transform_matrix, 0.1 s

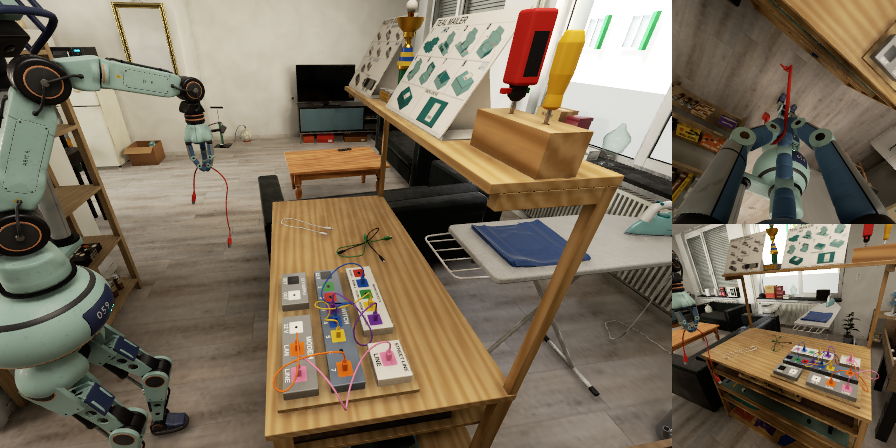R 406 299 1199, 0 0 -100, 8 -100 0, 0, tips 0 -6 148, 5 3 149, -5 4 149. Base. Camera 684 -822 1580, 14 85 -50, 99 -16 0
matrix: 0.997 0.075 -0.001 0.406 0.075 -0.997 0.001 0.299 -0.001 -0.001 -1.000 1.199; gripper: 0.000; thumb: 0.000 -0.006 0.148; index: 0.005 0.003 0.149; middle: -0.005 0.004 0.149
base: 0.000 0.000 0.000

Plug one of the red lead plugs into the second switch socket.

matrix: 0.997 0.075 -0.001 0.407 0.075 -0.997 0.001 0.299 -0.001 -0.001 -1.000 1.200; gripper: 0.011; thumb: 0.000 0.008 0.141; index: -0.014 -0.009 0.135; middle: 0.013 -0.007 0.137
base: 0.016 0.000 0.000
